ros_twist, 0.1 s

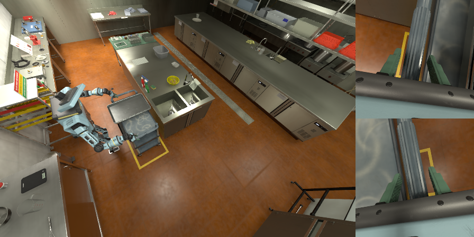R 506 -558 932, 57 1 -82, 0 -100 -1, 55. L 511 325 937, 58 -1 -82, 0 -100 1, 54. Base. Camera 497 -1349 2506, 36 41 -84, 83 -55 8

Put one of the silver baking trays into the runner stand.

right_twist: {linear: {x: 0.000, y: 0.000, z: 0.000}, angular: {x: 0.00, y: 0.00, z: 0.00}}
right_gripper: {position: 0.060}
left_twist: {linear: {x: 0.000, y: 0.000, z: 0.000}, angular: {x: 0.00, y: 0.00, z: 0.00}}
left_gripper: {position: 0.060}
cmd_vel: {linear: {x: 0.000, y: 0.000}, angular: {z: 0.00}}
